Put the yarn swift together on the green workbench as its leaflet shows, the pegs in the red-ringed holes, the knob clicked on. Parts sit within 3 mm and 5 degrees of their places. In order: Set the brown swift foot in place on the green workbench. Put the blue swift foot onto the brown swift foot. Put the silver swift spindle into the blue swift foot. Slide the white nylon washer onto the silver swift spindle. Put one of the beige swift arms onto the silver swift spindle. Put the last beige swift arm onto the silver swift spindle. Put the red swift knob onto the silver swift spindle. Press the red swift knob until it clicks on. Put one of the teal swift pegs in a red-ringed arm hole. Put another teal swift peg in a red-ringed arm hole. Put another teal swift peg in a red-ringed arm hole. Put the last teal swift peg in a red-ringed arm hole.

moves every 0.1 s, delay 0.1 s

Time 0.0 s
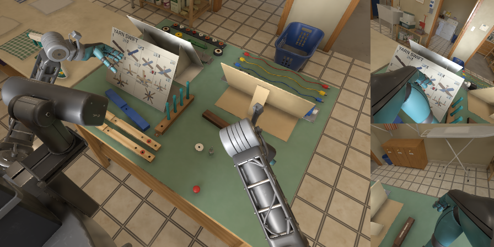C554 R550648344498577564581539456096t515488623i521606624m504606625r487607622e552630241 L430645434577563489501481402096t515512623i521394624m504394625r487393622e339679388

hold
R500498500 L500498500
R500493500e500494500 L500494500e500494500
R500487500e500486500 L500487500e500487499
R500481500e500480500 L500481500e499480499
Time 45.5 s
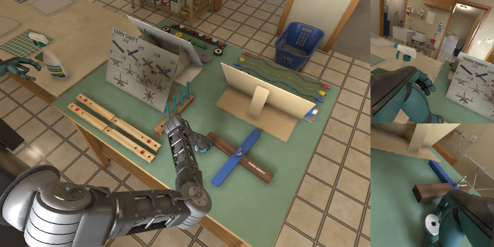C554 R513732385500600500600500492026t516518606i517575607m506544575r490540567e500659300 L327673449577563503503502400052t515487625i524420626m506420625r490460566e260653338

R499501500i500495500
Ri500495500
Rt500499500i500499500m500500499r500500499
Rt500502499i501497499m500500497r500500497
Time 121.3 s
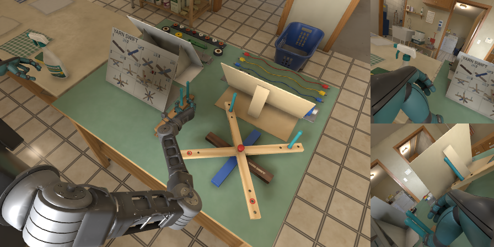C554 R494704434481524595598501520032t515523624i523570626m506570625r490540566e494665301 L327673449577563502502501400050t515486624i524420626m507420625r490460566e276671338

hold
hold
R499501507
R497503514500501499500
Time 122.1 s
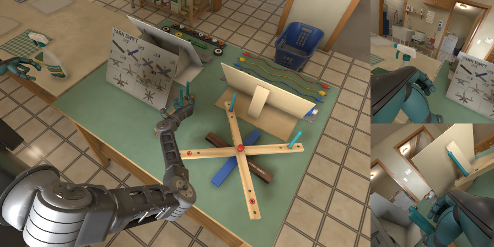C554 R492706440481524595598500519032t515523624i523570626m506570625r490540566e489666308 L327673449577563502502501400050t515486624i524420626m507420625r490460566e276671338

R499502506t500504500i500494500m500494500
Rt500501500
Rt500504499i500495499m500497499
Rt501510497i499494498m500495498r500500497
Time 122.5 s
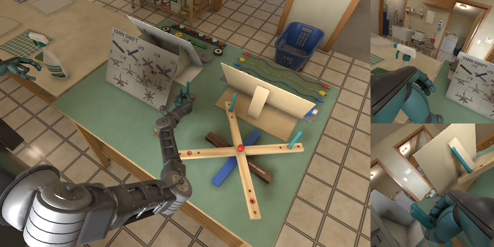C554 R492707445482524595598500519013t515532625i524560626m506560626r490540566e487667312 L327673449577563502502501400050t515486624i524420626m507420625r490460566e276671338

Rt501513495i499493497m499494496
Rt501511496m499495497r500500497
Rt501512497i499493498m499494498r500500497
Rt501513496i499493498m500493498
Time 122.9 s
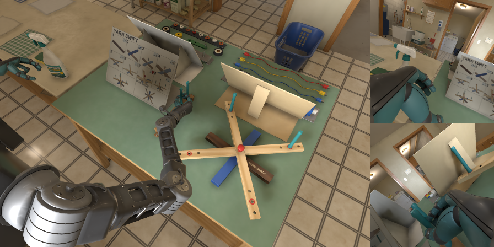C554 R491707445482524595598500519009t515534624i524558625m506558624r490540563e487667312 L327673449577563502502501400050t515486624i524420626m507420625r490460566e276671338

Rr500500497
Rr500501497
Rt501511497i499494498m500495498
R500496500t501510497r500501497
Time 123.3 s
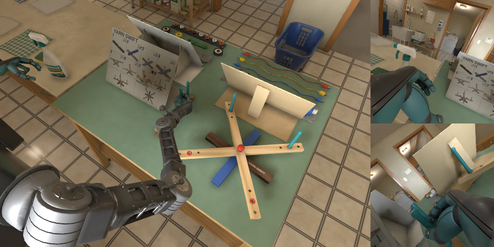C554 R491707445482524595598500519009t515534624i524558625m506558625r490541559e487667312 L327673449577563502502501400050t515486624i524420626m507420625r490460566e276671338

R500490500i499495498r500501498e507495499
R500484500t501509497m499496498
R500479500t501508498i499496499r500501499
R502481495r500501499
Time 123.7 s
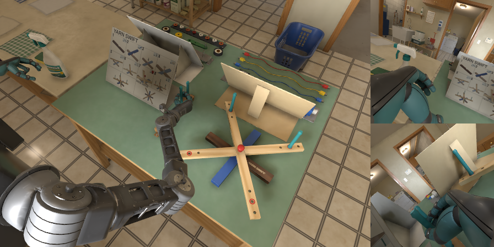C554 R491703445482524595598500519009t515534624i524558625m506558625r490542557e489665311 L327673449577563502502501400050t515486624i524420626m507420625r490460566e276672338

R506487488500501500500t501510497i499495498
R513490476500503500500
R519487462500505500500i499495498
R524484452500505500500e524487458
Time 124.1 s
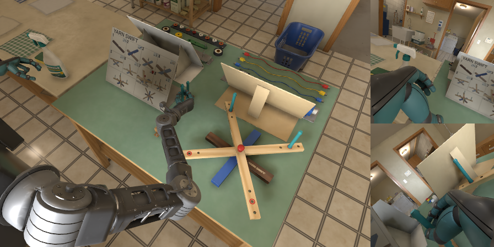C554 R493697441483524596598500517009t515533624i524558625m506558625r490543556e494663305 L327673449577563502502501400050t515486624i524420626m507420625r490460566e276672338

R526482449500506500500t501512497i499494499m500495498e525482455
R527481448500506500500i499494498m500494498e522479455
R527481447501506500500e519476454
R527482447501506500500t501511497i499494498m500495498
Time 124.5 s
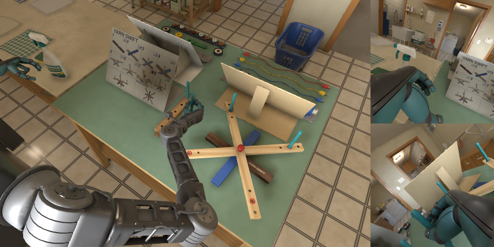C554 R506689418493525597600500508009t515534624i524558626m506558625r490543556e505656286 L327673449577563502502501400050t515486624i524420626m507420625r490460566e276672338

R527484447500506500500t501509497i499496498m500496498
R527485447500506500500t501507498i499496499m500497499
R527488447501506500500t500506498i499497499r500500501
R528491447501507500500r500499502
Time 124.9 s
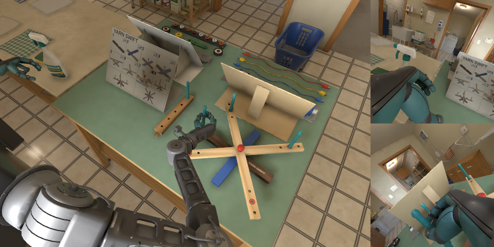C554 R516682398500524597600500500009t515534624i524558625m506558625r490543556e511643267 L327673449577563502502501400050t515486624i524420626m507420625r490460566e276671338

R528495447500507500500
R528498447500506500500
R527501446500506500500t501507498i500496499
R527504446500506500500t501508498
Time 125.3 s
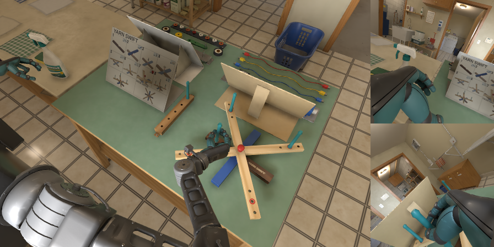C554 R530679372511524596599500489010t515533624i523558625m506558626r490542557e512626252 L327673449577563502502501400050t515486624i524420626m507420625r490460566e276671338

R527506446500506500500m500496498
R528508446501507500500r500501499
R528510446501507500500
R527510447500506500500
